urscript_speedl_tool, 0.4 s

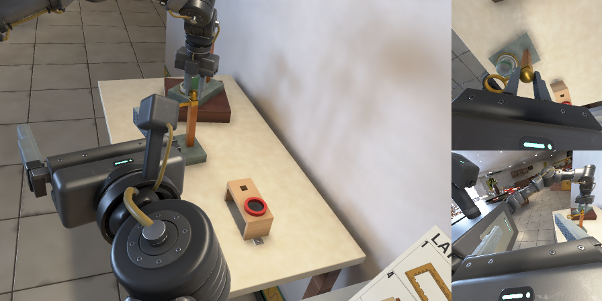R -117 253 345, -53 7 84, 84 5 53, 110. L -18 549 970, 0 100 0, 95 0 -30, 27. Base. Camera 1567, 8 61 79, 99 -13 0

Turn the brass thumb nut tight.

speedl(in_tool([0.000, 0.000, 0.000, 0.00, 0.00, 0.00]), a=5) # right
rq_move(0) # right
speedl(in_tool([0.000, -0.001, 0.000, 0.00, -0.01, 1.97]), a=5) # left
rq_move(218) # left
set_base([0.000, 0.000, 0.000])
